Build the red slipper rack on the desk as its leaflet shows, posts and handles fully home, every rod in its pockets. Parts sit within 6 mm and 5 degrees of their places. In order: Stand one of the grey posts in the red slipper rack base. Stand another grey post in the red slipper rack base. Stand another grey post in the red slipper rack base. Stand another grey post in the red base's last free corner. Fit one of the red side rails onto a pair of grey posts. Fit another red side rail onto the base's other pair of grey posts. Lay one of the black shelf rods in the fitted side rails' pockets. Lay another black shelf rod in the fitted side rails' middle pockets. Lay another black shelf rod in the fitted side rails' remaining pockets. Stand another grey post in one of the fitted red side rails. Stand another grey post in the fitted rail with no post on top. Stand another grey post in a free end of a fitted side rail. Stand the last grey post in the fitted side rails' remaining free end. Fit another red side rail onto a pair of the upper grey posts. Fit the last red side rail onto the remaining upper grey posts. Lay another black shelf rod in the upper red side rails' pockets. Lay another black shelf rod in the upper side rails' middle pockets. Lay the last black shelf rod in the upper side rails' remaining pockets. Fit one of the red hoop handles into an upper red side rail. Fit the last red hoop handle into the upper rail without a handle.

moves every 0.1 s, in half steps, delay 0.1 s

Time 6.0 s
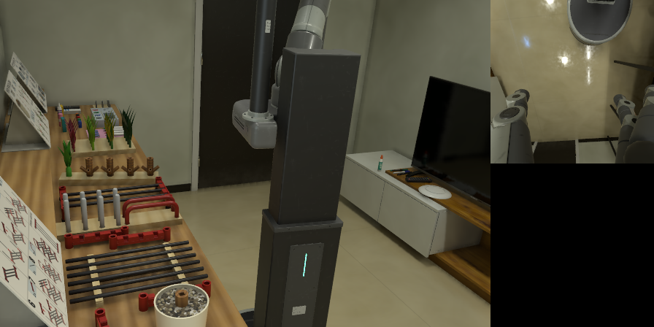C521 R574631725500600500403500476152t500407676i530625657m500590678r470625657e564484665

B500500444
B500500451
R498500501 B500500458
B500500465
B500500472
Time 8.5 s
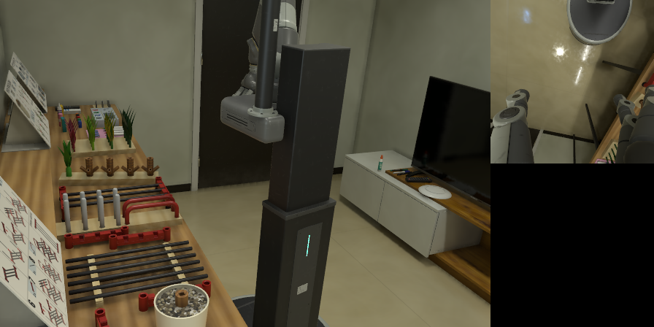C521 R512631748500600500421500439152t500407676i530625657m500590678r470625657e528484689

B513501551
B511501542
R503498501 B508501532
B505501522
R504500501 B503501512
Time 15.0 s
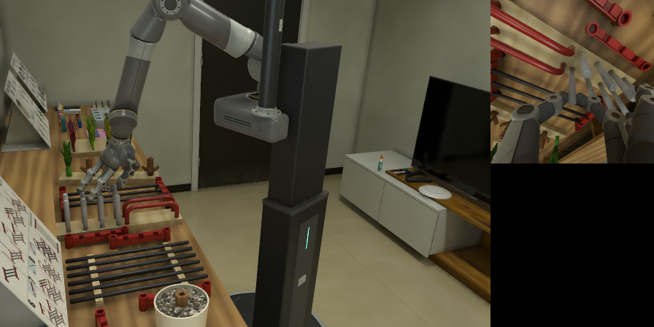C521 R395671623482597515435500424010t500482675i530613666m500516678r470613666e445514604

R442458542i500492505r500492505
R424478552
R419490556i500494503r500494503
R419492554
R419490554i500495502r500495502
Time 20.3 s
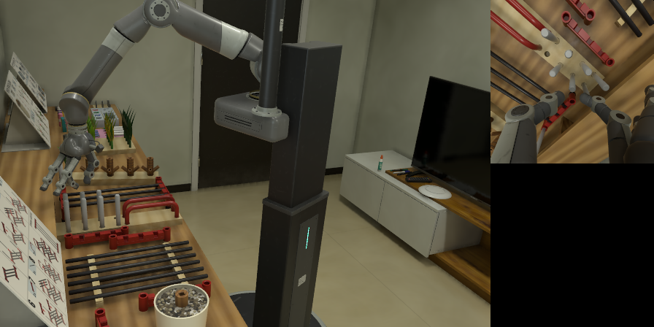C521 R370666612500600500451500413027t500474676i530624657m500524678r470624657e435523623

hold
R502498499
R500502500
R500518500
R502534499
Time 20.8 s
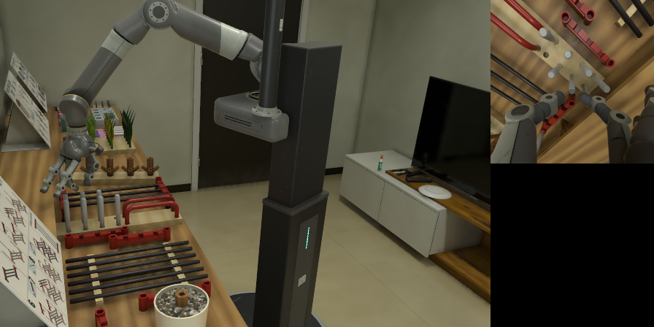C521 R370667612500600500451500413027t500474676i530624657m500524678r470624657e435524623

R502542499
R500540500
R502524499
R500506500
hold
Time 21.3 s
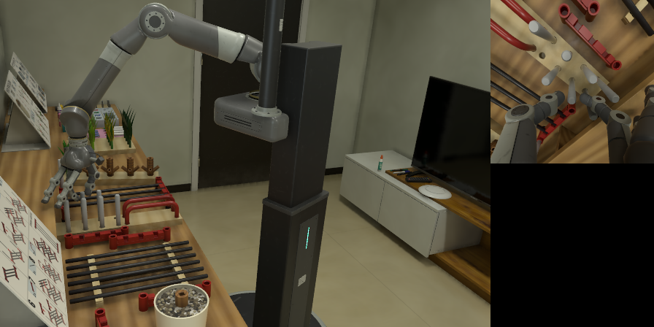C521 R370676612500600500451500413027t500474676i530624657m500524678r470624657e432531623

hold
Rt500503500m500496500
Rt500504500m500495500
Rt500504500m500495500
Rt500504500m500495500
Rt500504500m500495500
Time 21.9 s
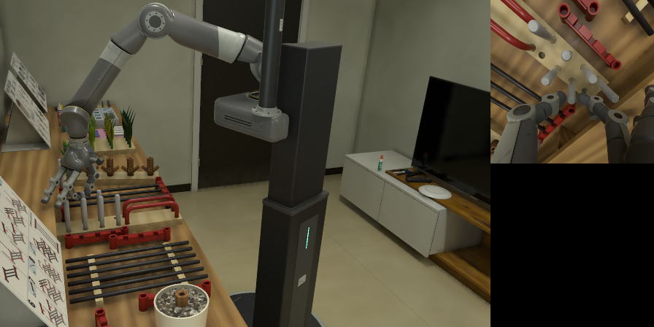C521 R370676612500600500451500413019t500477676i530624657m500520678r470624657e432531623

Rt500504500m500495500
Rt500501500m500499500
Rt500503499i500499501m500494498r500499501
Rt500506497i500495505m500488495r500495505
Rt500510496i500493506m500484493r500493506
R500496500i500492506r500492506
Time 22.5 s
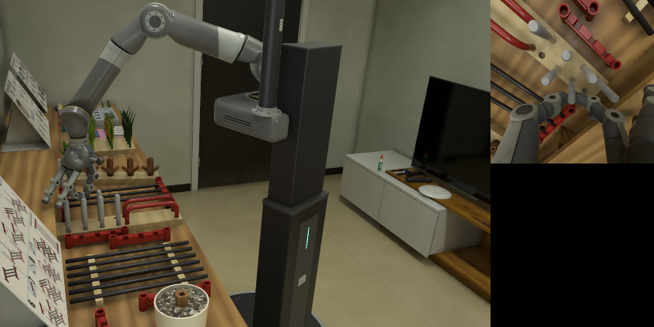C521 R370676612500600500451500413011t500480675i530622659m500515678r470622659e432531623

R501472502i500492506m500485494r500492506
R504448505i500492506r500492506
R518440528t500510497i500492505r500492505
R532450555i500492505r500492505
R542468577i500492505r500492505
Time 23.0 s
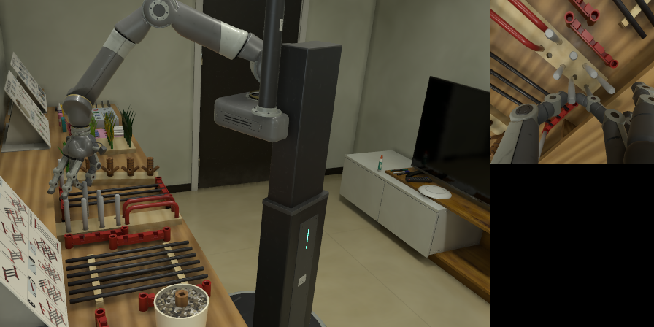C521 R372666616500600500451500413011t500481675i530609669m500515678r470609669e435523625

R549486587i500492505r500492505
R550494589i500492504r500492504
R550494589
R552494588i500496502r500496502
R552494590i500496501r500496501
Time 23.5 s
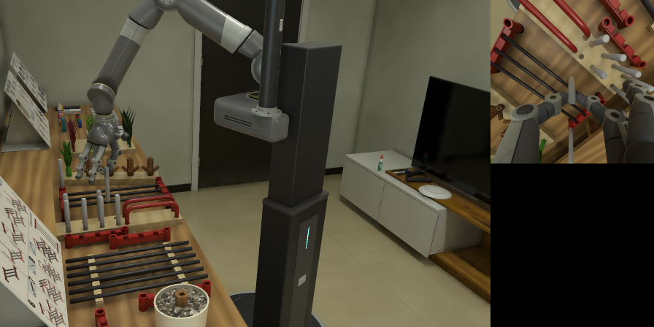C521 R385662640500600499451499413011t500481675i530598675m500515678r470598675e440512640

R551494591e522478549
R551494591
R550492589
R552492588
R552494590
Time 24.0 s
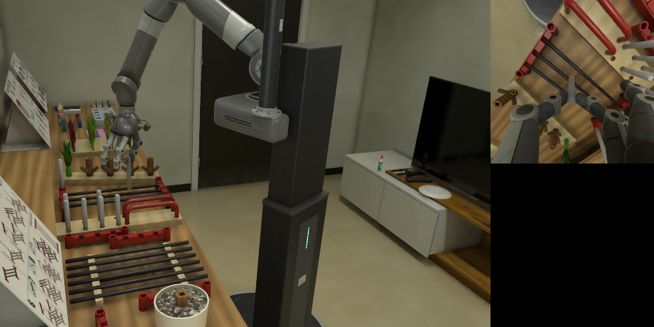C521 R399661665500600499452499413011t500481675i530594676m500515678r470594676e447506655

R550494589
R550494589
R552494588
R549494587
R545494580
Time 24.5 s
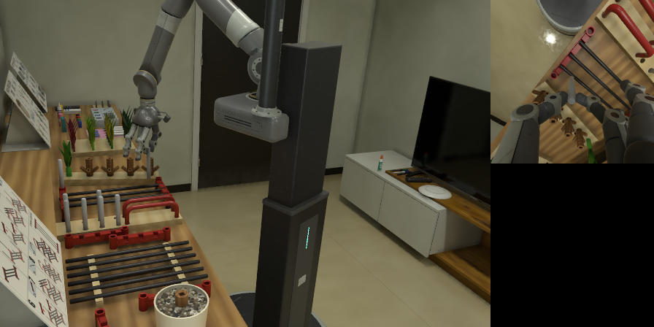C521 R413659689500600499452499413011t500481675i530594676m500515678r470594676e456503672

R534502558
R519508534
R507506515
R501502504
hold
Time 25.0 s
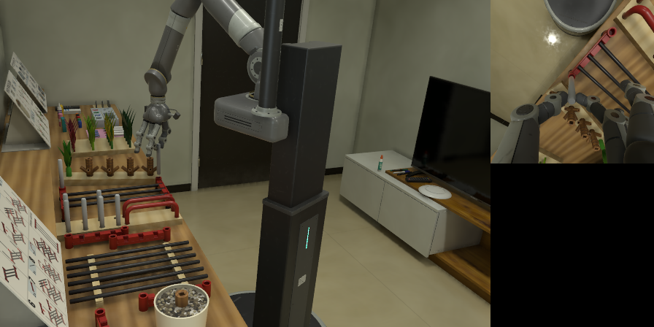C521 R420660701500600499451499413011t500481675i530594676m500515678r470594676e462503681

hold
R500512500
R502524499498500501500
R502528499
R500524500
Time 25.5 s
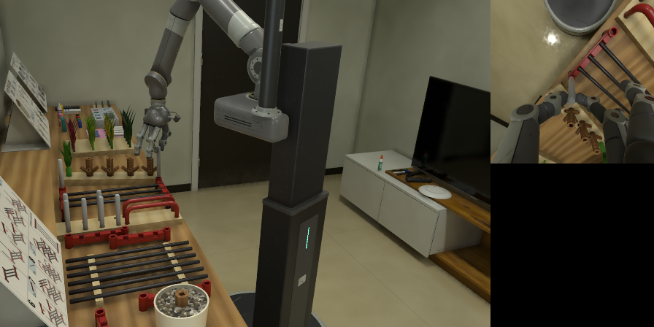C521 R420663701500600499451499413011t500481675i530594676m500515678r470594676e460505682

R499524498
R499526498
R500516500
hold
hold
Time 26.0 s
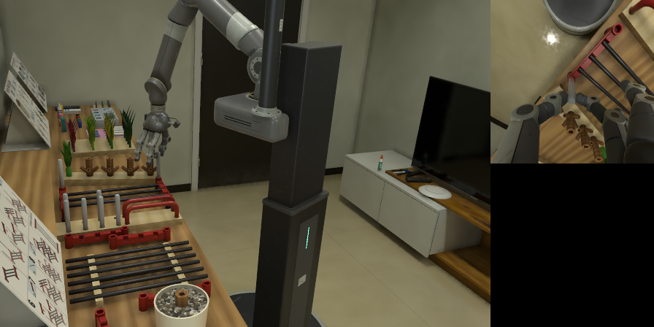C521 R420668701500600499451499413011t500481675i530594676m500515678r470594676e458509684

hold
R502504499t500507497m500488495
Rt500502499m500496499
Rt500499500m500501500
R500502500t500498500m500502500
R500498500t500497500m500503500
R500490500t500496500m500504500
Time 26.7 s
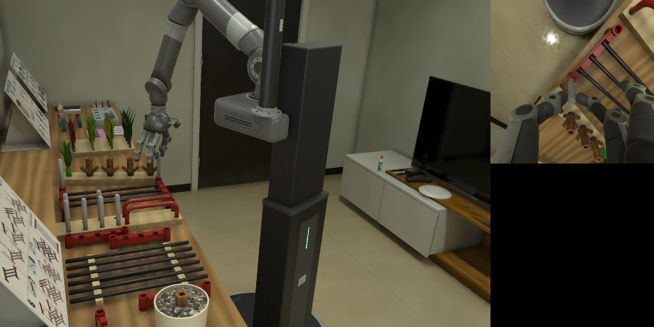C521 R420669700500600499451499413014t500480675i530594676m500517678r470594676e458510684

R500474500t500494500i500513493m500506500r500513493
R500462494t500496500i500517491r500517491e513470483
R493456466i500522487r500522487e507462464
R485458435i500514491r500514491e500462448
R480476412500500500500i500510493m500501500r500510493e487474439
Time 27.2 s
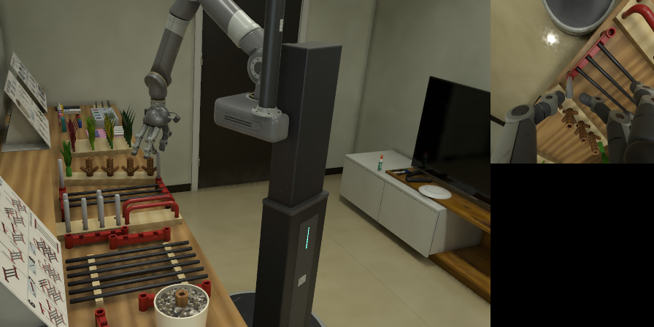C521 R419661698499600499451498413026t500474675i530611667m500523678r470611667e460504680

R478496400i500508494r500508494
R477504396i500506495r500506495
R476504394
R476504394
R479504395i500501499r500501499
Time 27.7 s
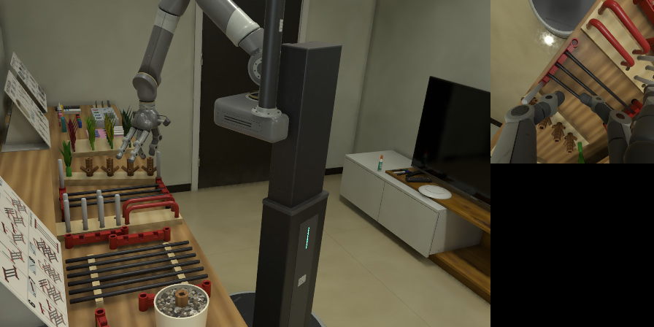C521 R413659671499600499451499413027t500474675i530623658m500524678r470623658e454500662

R479506395502500499500
R477506396
R477504396
R477502396
R477504396
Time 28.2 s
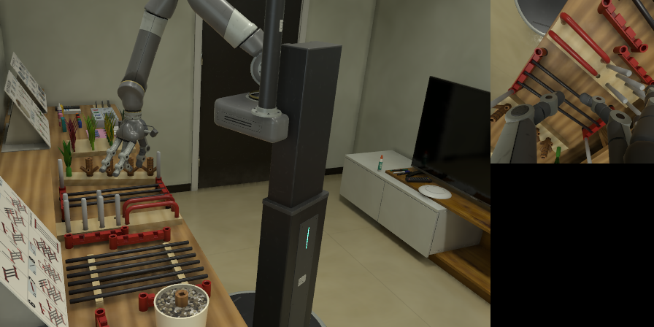C521 R407660642500600500451500413027t500474675i530624657m500524678r470624657e448501641

R477506396
R478508400
R481512409e491520434
R487524441
R494532475
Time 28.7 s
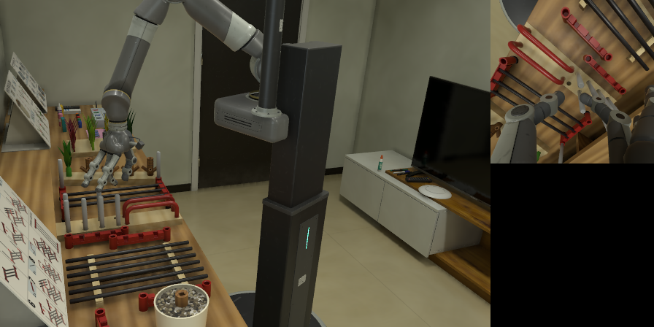C521 R401662614500600500451500413027t500474675i530624657m500524678r470624657e446505622

R497524497
hold
hold
hold
R501518502
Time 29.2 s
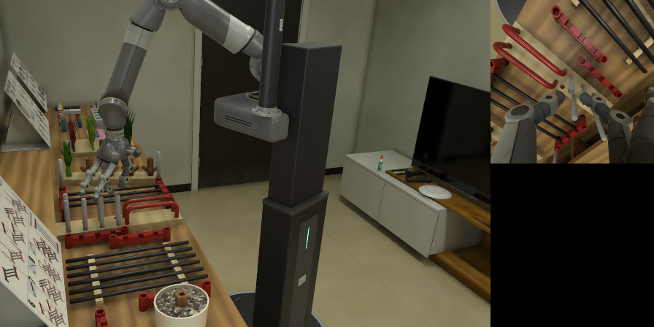C521 R400667611500600500451500413027t500474675i530624657m500524678r470624657e444509619

R501536502
R500544500
R500540500
R502524499500500500500
R500506500
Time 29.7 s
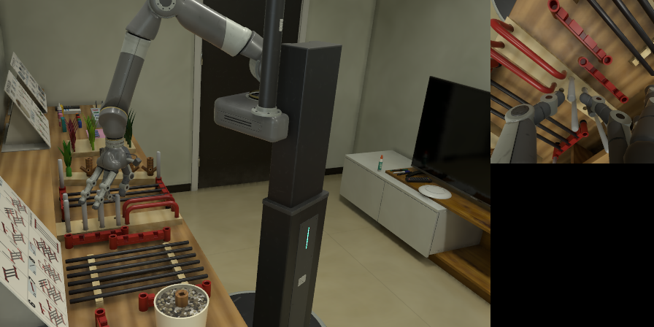C521 R400675611500600500451500413027t500474675i530624657m500524678r470624657e440516619

hold
hold
Rt500503500m500496500
Rt500504500m500495500
Rm500495500
Rt500504500m500495500
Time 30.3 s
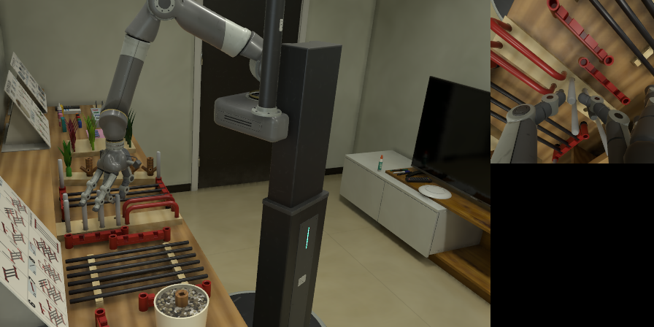C521 R400676611500600500451500413021t500477675i530624657m500520678r470624657e439516619

Rt500504500m500495500
Rt500504500m500495500
Rt500501501m500499500
Rt500502499i500499501m500494498r500499501
Rt500506497i500495505m500488495r500495505
Rt500510496i500493506m500484493r500493506
R500496500i500492506r500492506
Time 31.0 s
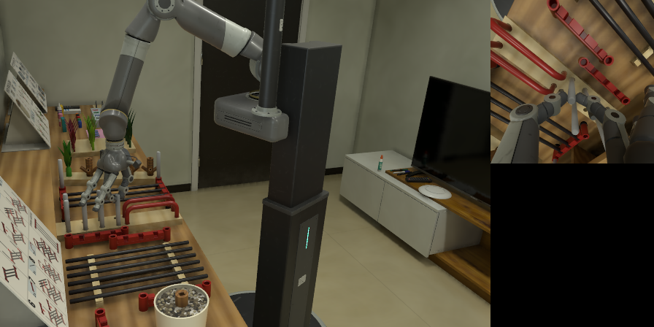C521 R400676611500600500451500413012t500480675i530623658m500515678r470623658e439516619

R501472502i500492506m500485494r500492506
R496448501i500492506r500492506
R475440506i500492505r500492505
R447448513t500510497i500492505r500492505
R422464519i500492505r500492505
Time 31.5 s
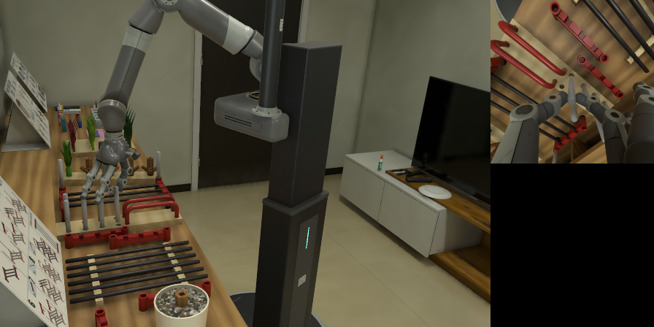C521 R398667611499600500451500413011t500481675i530610668m500515678r470610668e443510620

R410482521i500492505r500492505
R408490520i500492504r500492504
R406488520
R406488520
R408488521i500496501r500496501
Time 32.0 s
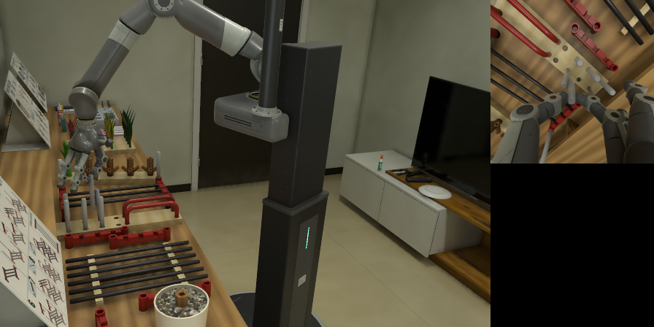C521 R374661617500600500451500413011t500481675i530598675m500515678r470598675e438517626

R412490520e477554506
R418490520e478556503
R441498513
R467506509
R489506504
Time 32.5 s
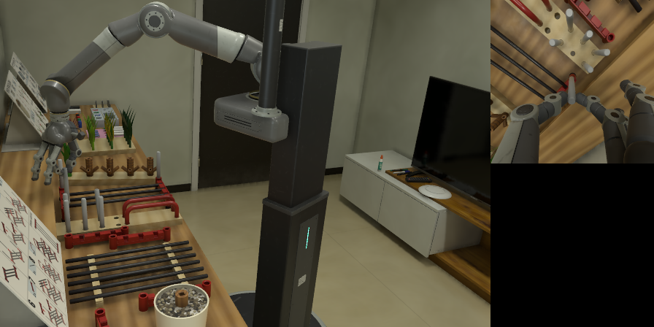C521 R352659622501600500451500413011t500481675i530594676m500515678r470594676e432532628

R496500501
hold
hold
R498512501499500503500
R497524503
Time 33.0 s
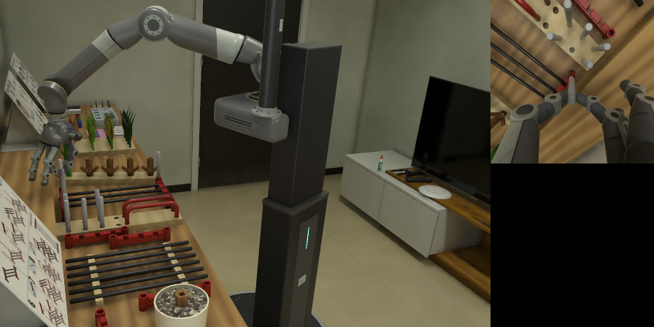C521 R350660622500600500451500413011t500481675i530594676m500515678r470594676e431534628

R499530503
R500526500
R501524497
R500524500
R500516500
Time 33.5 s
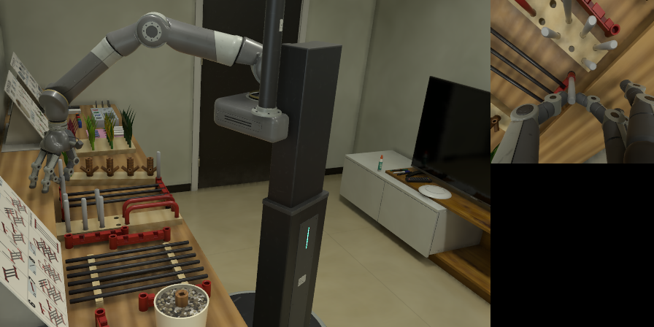C521 R350668622499600499451499413011t500481675i530594676m500515678r470594676e429539628

R500506500
hold
hold
Rt500505498m500492497
R503504501t500499500m500499500
Rt500498500m500501500
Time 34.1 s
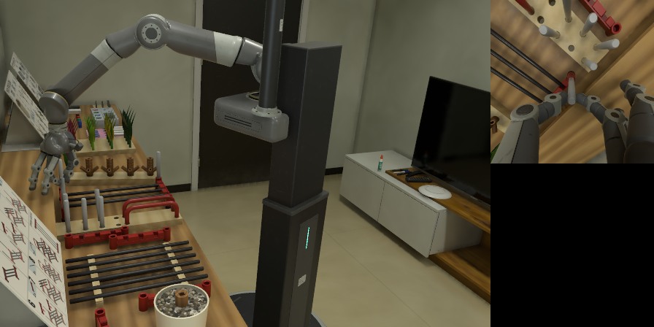C521 R349669622499600499451499413011t500481675i530594676m500515678r470594676e429540628

Rt500497500m500503500
R500498500t500497500m500504500
R500490500t500494500i500509496m500507500r500509496
R502476499t500496500i500519490r500519490
R510470497i500518490r500518490
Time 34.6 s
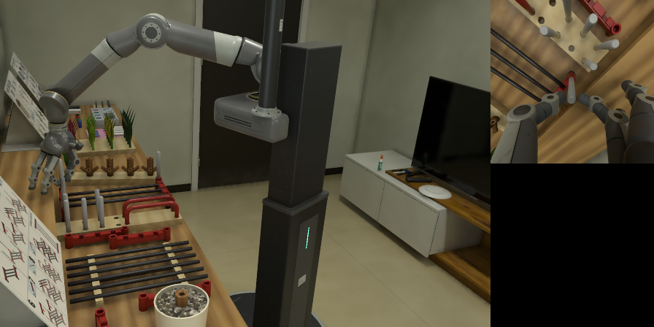C521 R350668622499600499451499413023t500475676i530599674m500521678r470599674e429539629

R535474484i500516490r500516490
R566486470i500512491r500512491
R584490462i500510492r500510492
R588492461
R588494461501500497500
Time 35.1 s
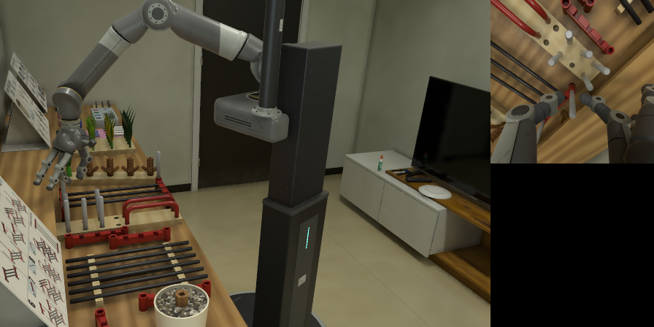C521 R365663616498600499451498413026t500474676i530622659m500524678r470622659e434525626

R589496463
R584502462i500501499r500501499
R574508468
R546520481
R518528492
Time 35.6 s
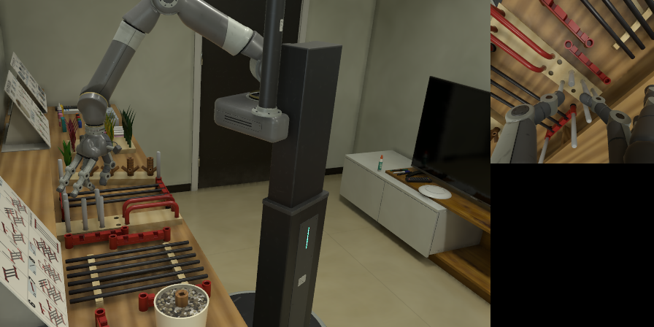C521 R387663606499600500451499413026t500474676i530624657m500524678r470624657e441513619

R504522499
hold
hold
hold
R500520500
